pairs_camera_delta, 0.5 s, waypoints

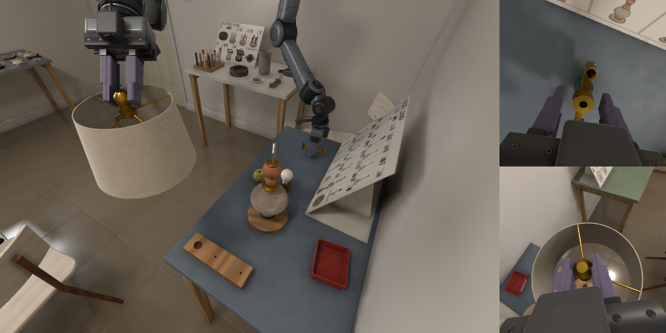R -210 -115 369, 4 100 -6, -100 3 -5, 26. L 291 -83 1024, 0 73 68, -39 63 -68, 50. Base. Camera 1428, 0 -73 -68

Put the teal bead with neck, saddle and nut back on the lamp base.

R: position x=+0 y=+0 z=-1 rotation rx=-0.1 ry=+0.0 rz=+0.0 grip=-11 | L: position x=+1 y=+27 z=+26 | base forward=+0 left=+0 turn_left=+0.0
